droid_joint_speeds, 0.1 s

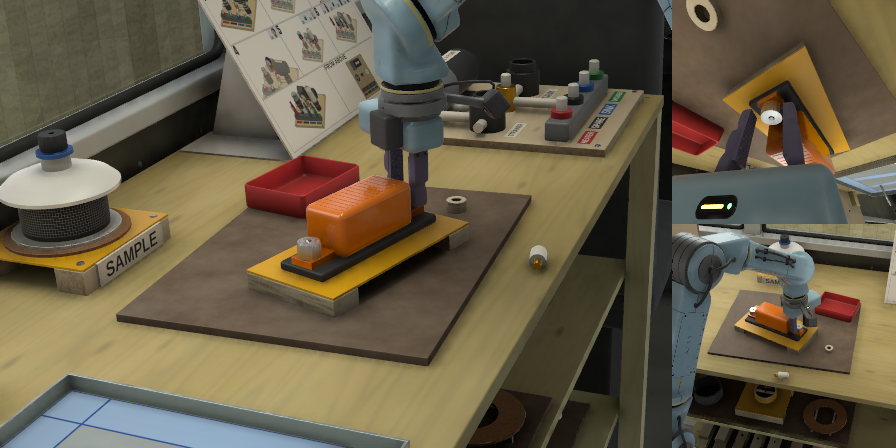R joints 15 22 -10 103 -13 65 -99, 500 -184 926, 1 0 -100, -82 57 -1, 33. Torso joints 395. Camera 96 807 1331, 42 -83 -38, -90 -43 -6

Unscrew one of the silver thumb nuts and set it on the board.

[0.13, -0.01, 0.16, -0.01, -0.06, -0.01, -0.48, 0.63, 0.000]
